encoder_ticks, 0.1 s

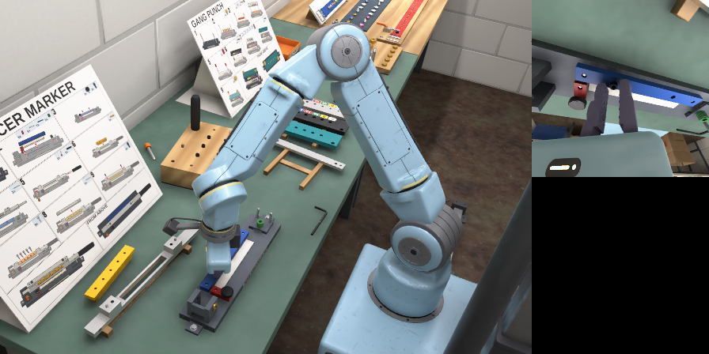R joints 12 36 55 121 -56 52 -155, 425 203 900, 0 0 -100, 52 -85 0, 17. Torso joints 473. Base. Camera 85 862 1717, 28 -73 -62, -90 -42 9
2183,2453,2670,3429,1406,2641,286,17,473,0,0,2048

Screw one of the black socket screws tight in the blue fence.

2189,2462,2684,3426,1391,2651,210,17,473,0,0,2048
